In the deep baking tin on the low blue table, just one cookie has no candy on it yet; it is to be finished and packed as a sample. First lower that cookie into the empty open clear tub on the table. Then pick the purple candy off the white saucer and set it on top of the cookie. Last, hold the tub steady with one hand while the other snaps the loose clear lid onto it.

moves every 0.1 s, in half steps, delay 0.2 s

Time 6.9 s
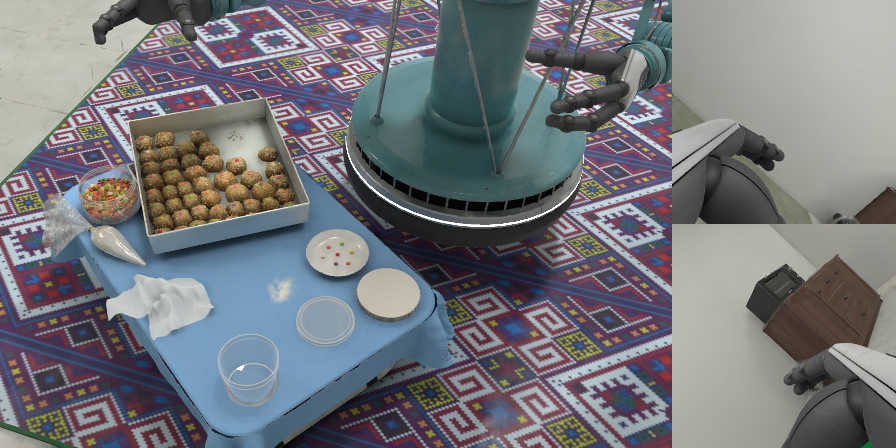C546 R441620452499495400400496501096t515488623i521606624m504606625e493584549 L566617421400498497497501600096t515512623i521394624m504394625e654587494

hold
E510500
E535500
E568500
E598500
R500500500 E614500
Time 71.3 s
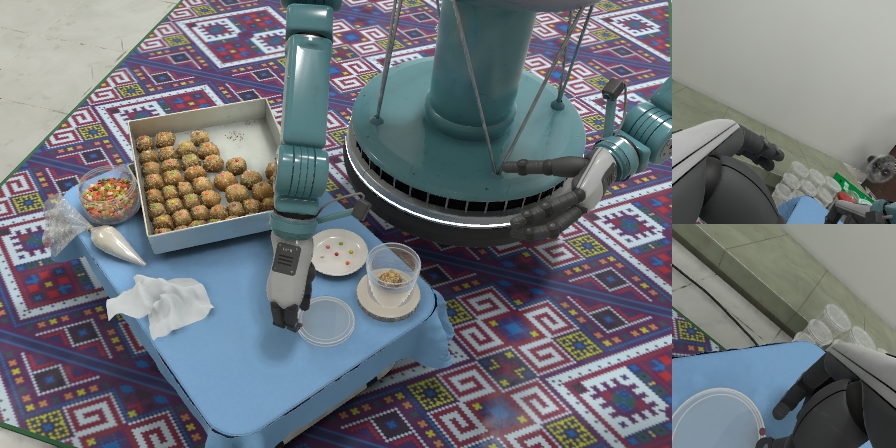C546 R491705400510599509462512408009t515529625i516562626m507543574e497613478 L564662416405530508509503600096t515512623i521394624m504394625e653603466

R497498500506524495500e499498488 L493570488499506478500
R499498498505526496500t499497502m500500501e495498489 L493572488497506480500
R498500501505526496500t500506498i501494498m500500499 L493572488499508481500
R500500500506524495500t500501500i500501500m500499500e495496486 L493570488499508481500
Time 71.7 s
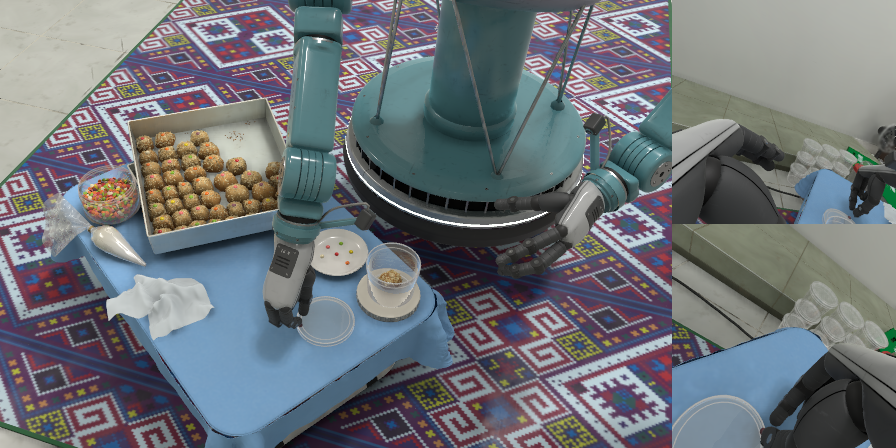C546 R491705400515598512447518417003t515533624i516558625m507544574e498613475 L563678413411544512515503599096t515512623i521394624m504394625e646607459

R499500498506524495500e490496483 L493570488497506480500
R497500500508524497500m500500501 L493568488497506480500
R498500501508526497500e498496484 L495564489499506481500
R499498498506526495500 L495554489499506486500
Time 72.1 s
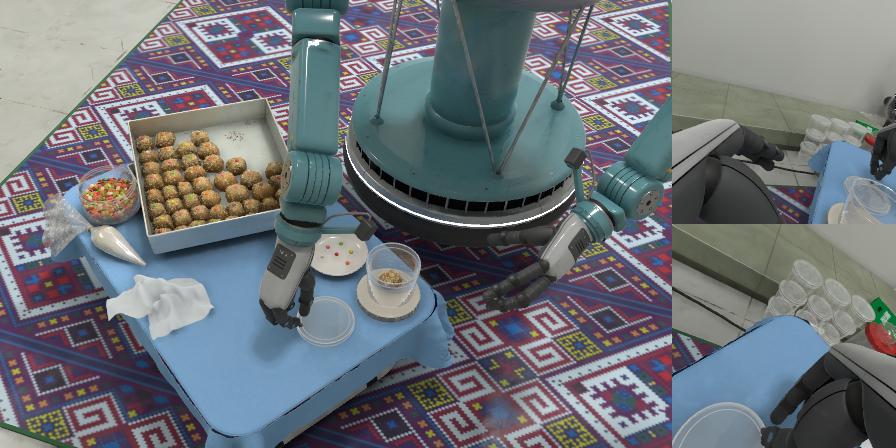C546 R491705400520597513433523429001t515535624i516559625m507543574e497612472 L561693410419556515520502598096t515512623i521394624m504394625e635611452

R497500500506524495500e491494481 L495544494501504487500
R500502500506524495500 L498532494500502490500
R497500500505524496500e494494482 L498522497500502493500
R500500503505524496500
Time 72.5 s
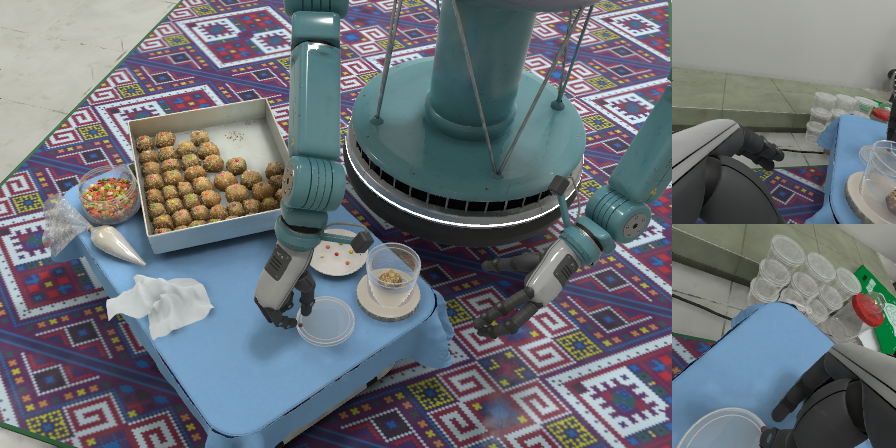C546 R491705400525596513422528444003t515534624i516560625m507544575e496611468 L561704409425564518524500597096t515512623i521394624m504394625e624613446

R498498501506524498500e491494481
R500500500508522497500
R497500500505518496500
R500500500503514498500
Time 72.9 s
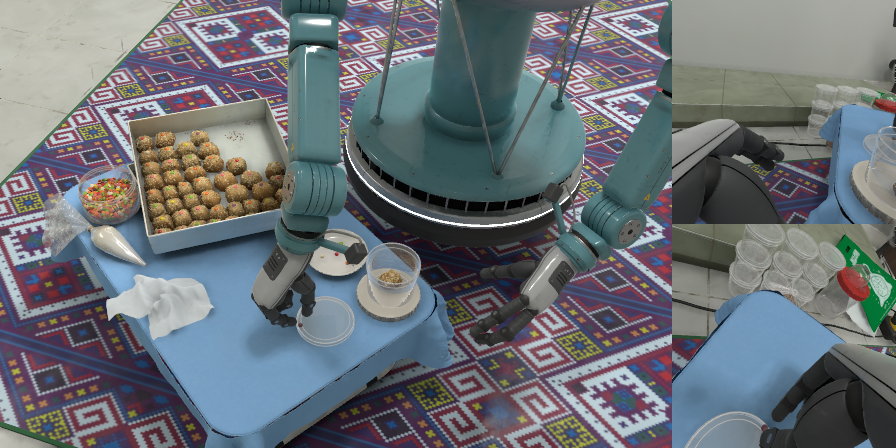C546 R491705400529595512414532460003t515534624i516560625m507544575e495610465 L560706408427565519525500597096t515512623i521394624m504394625e622613445

R500500500502508499500
R500500500502504499500
R500500500
hold
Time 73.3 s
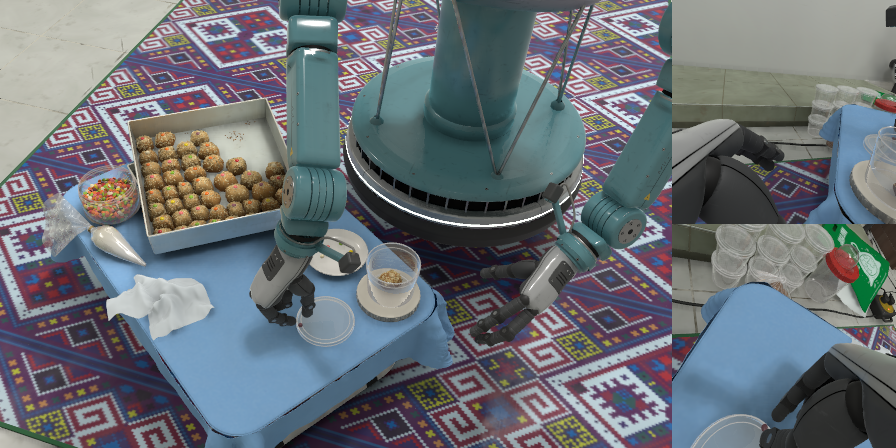C546 R491705400532594512411534468003t515534624i516560625m507544575e496609463 L560706408427565519525500597096t515512623i521394624m504394625e622613445

hold
R498506501
R498514501498500501500
R500518500e494492482
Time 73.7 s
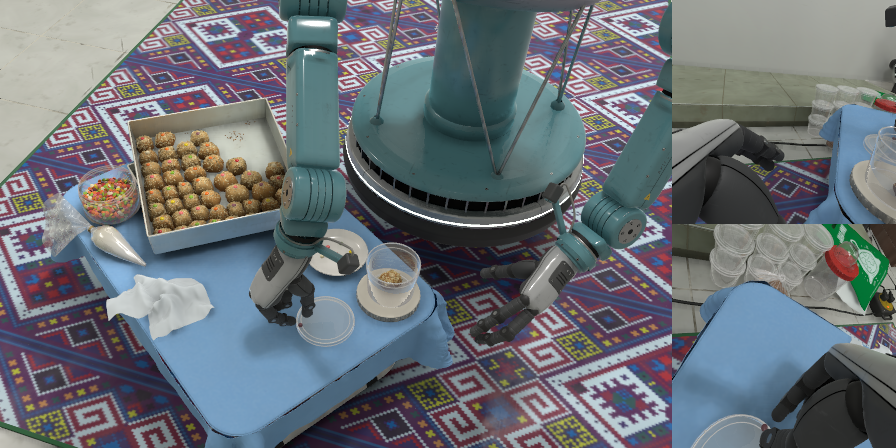C546 R491705400532594512411534469003t515534624i516560625m507544575e496609462 L561706408427565519524500597096t515512623i521394624m504394625e622613445

R500518500e492490476
R496516501e493490478
R498512501
R500506500
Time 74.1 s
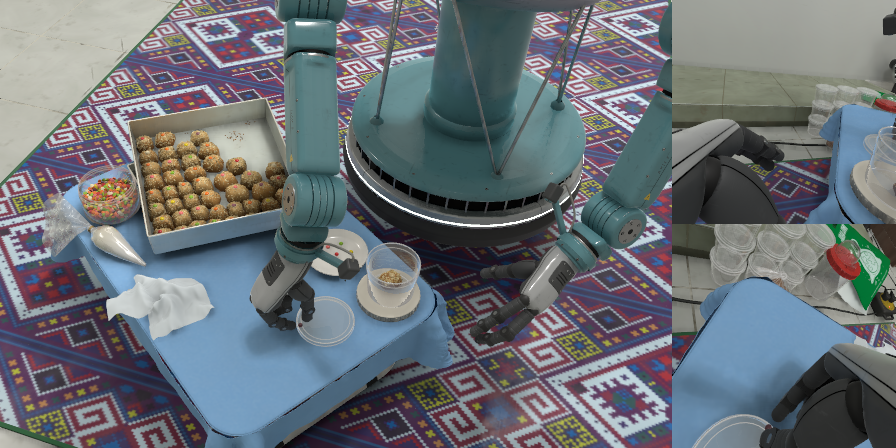C546 R490708400532594511411534469003t515534624i516560625m507544575e495607458 L560706408427565519525500597096t515512623i521394624m504394625e622613445

hold
R500502500
hold
hold
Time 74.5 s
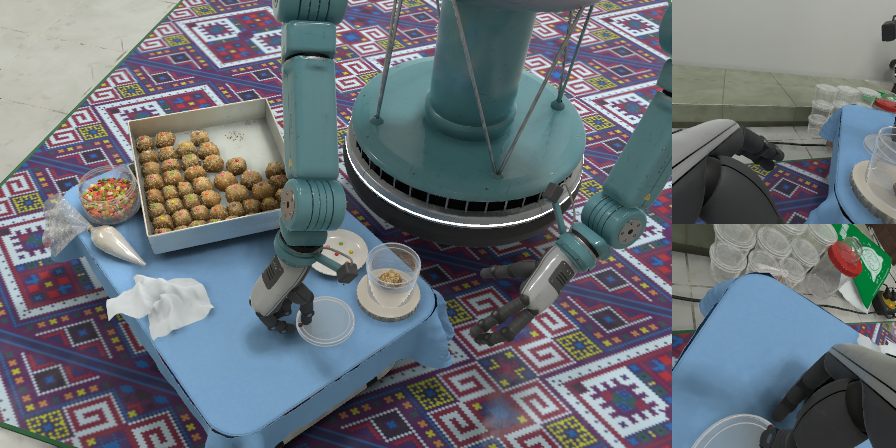C546 R490710400532594511411534469003t515534624i516560625m507544575e495606457 L560706408427565519525500597096t515512623i521394624m504394625e622613445

Rt500502500i500499500
R500504500502500499500t500504500i500496500
Rt500504500e495492486
R501504502t500504500i500497500
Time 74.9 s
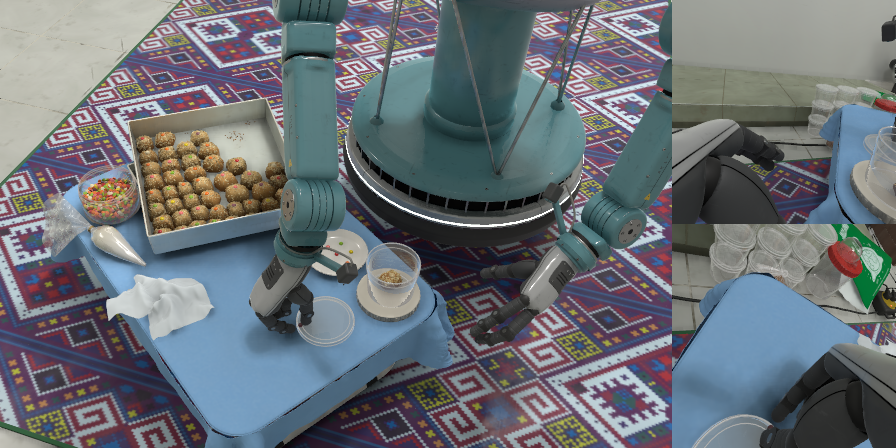C546 R490710400532594511411534469000t515535624i516558625m507544575e495606456 L561706408427565519524500597096t515512623i521394624m504394625e622613445

Rt500504500i500497500
Rt500502499i500499500m500500499
Rm500500497
Rt500504499i500498500
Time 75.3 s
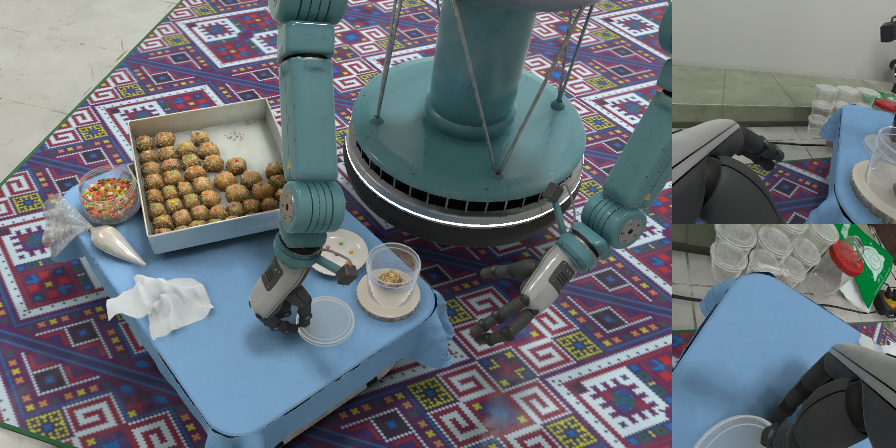C546 R490710400532594511411534469000t515537625i516555625m507544575e494605455 L561706408427565519525500597096t515512623i521394624m504394625e622613445

Rm500500497
hold
hold
R502500503
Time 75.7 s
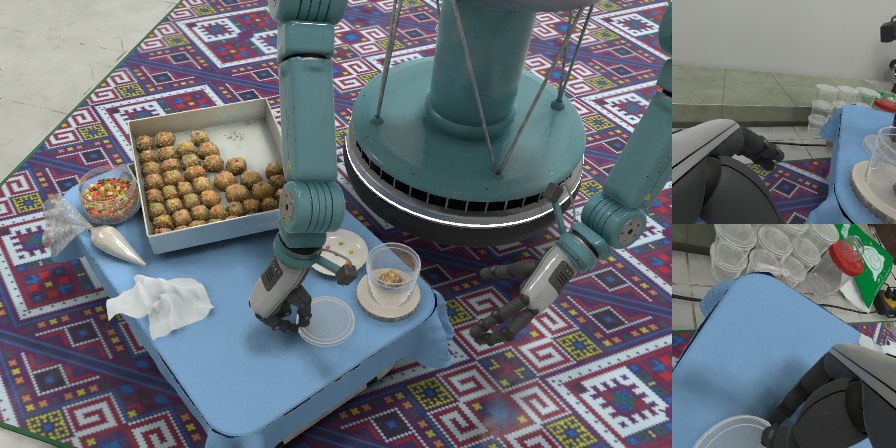C546 R490710400532594511411534469000t515537625i516554626m507544571e494605455 L560706408427565519525500597096t515512623i521394624m504394625e622613445

R501496504
R501492504
R500488500t500503499i500497499m500500499
R500482500
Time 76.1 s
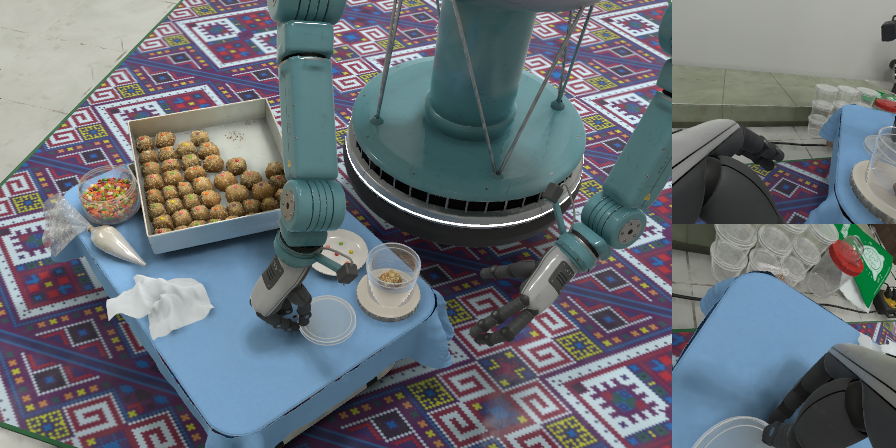C546 R490709401532594512411534469000t515540624i516554626m507544571e493607458 L560706408427565519525500597096t515512623i521394624m504394625e622613445

R500476500
hold
Ri500498499
R500500500
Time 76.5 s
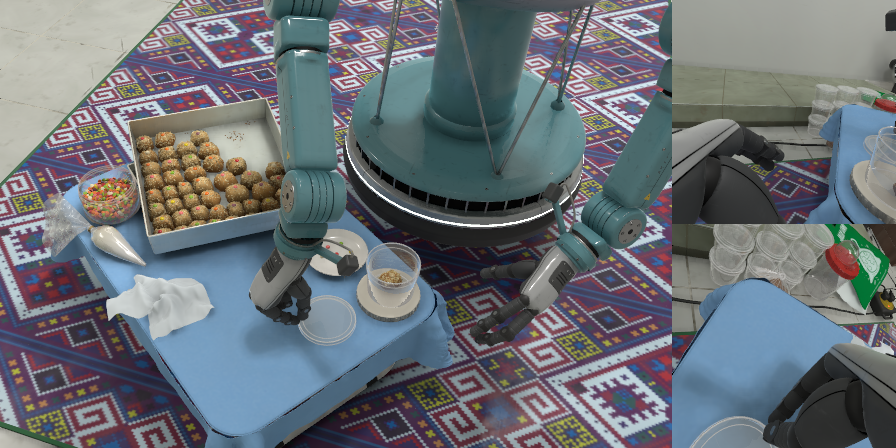C546 R490705401532594512411534469000t515540624i516553625m507544570e492608462 L561706408427565519525500597096t515512623i521394624m504394625e622613445

hold
hold
R504492502498496501500
R512480506496490505500t500495502i499505502m500500501
R521464512496482508500t500475504i498526504m500500502
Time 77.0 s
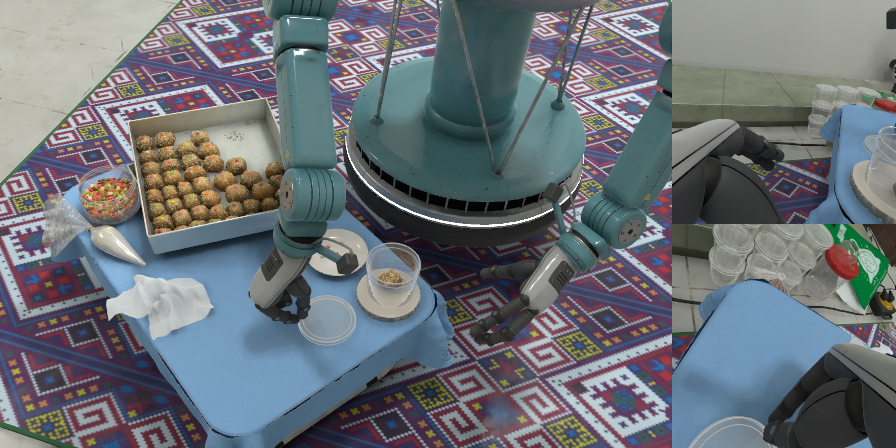C546 R491705401532594512412534468000t515540624i516553625m507544570e491609463 L560706408427565519525500597096t515512623i521394624m504394625e622613445

R526450516494474512500t500457501i497543500m500500504
R533442518492468513500t501458499i500541498
R538440522491468514500t500472497
R541450522491466514500
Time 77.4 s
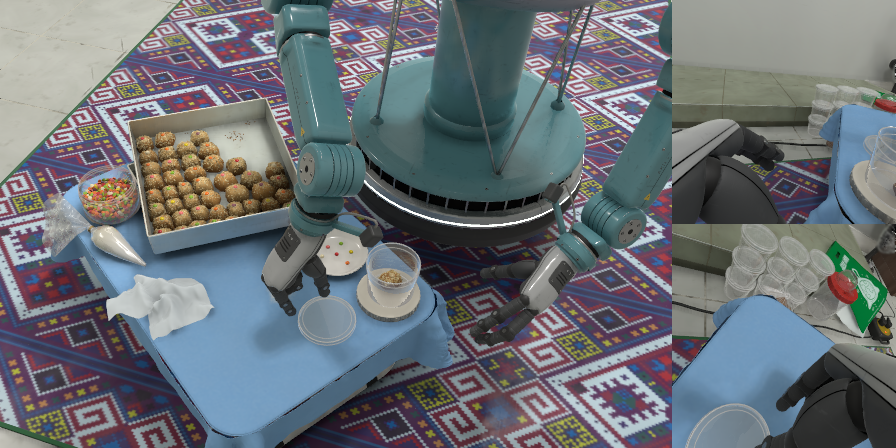C546 R496695404522597512416525451047t515505627i514590627m507544573e489612476 L560706408427565519525500597096t515512623i521394624m504394625e622613445

R545462521491464511500
R548480522491464509500
R552492524490466507500e493500528
R554500523490466507500e494500522
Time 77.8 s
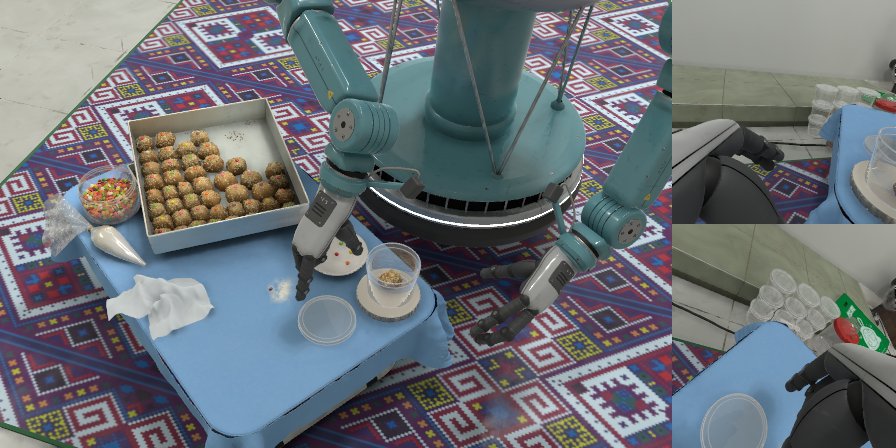C546 R505687408511599509430514430065t515493625i515601625m507544574e488613485 L560706408427565519525500597096t515512623i521394624m504394625e622613445

R554502520490464507500
R555502521490464507500
R554502523489464505500
R551502522489466505500
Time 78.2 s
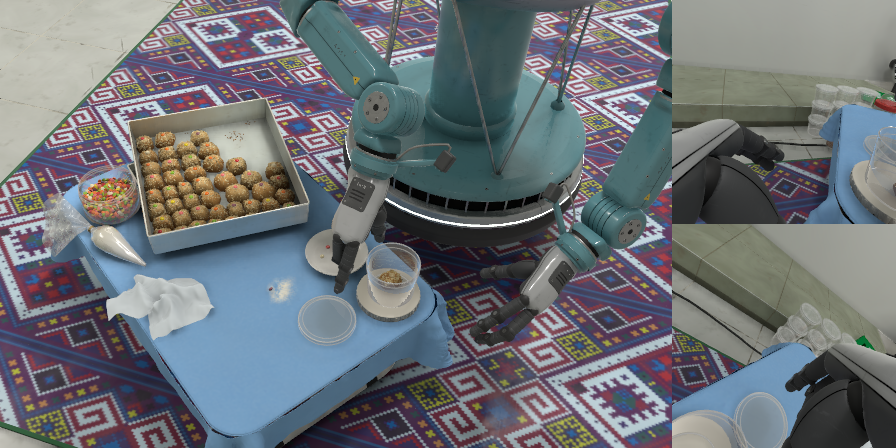C546 R516687413504600504449505414065t515493624i515601625m507544574e487614490 L560706408427565519525500597096t515512623i521394624m504394625e622613445

R547502520492470506500
R535502514494478505500
R523502508494484502500
R511502505
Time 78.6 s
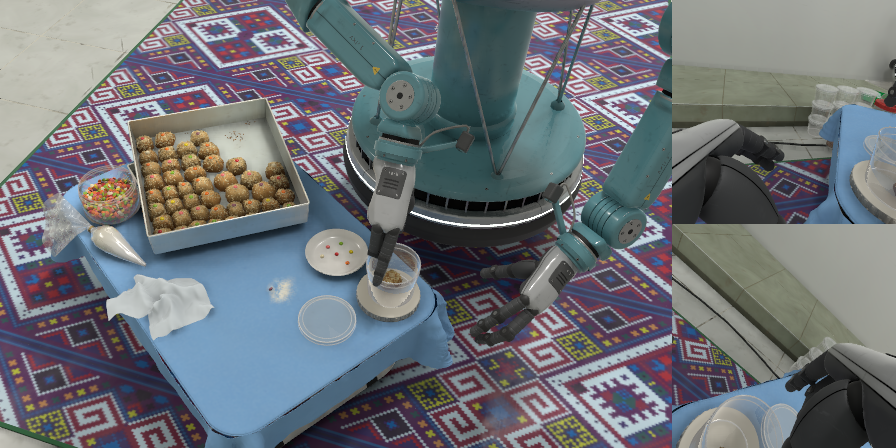C546 R525687416499600498469498405065t515492624i515601625m507544574e488614493 L560706408427565519525500597096t515512623i521394624m504394625e622613445

R504500502500498500500
hold
hold
R499500498
Rt500499500i501501500m499500505
